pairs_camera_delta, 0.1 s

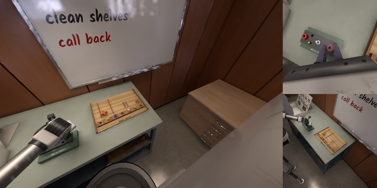R -440 232 538, -51 43 74, 45 -60 66, 22. Base. Camera 635, 0 -74 -68

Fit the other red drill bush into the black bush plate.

position x=+1 y=+4 z=+4 grip=-22 | base forward=+0 left=+0 turn_left=+0.0
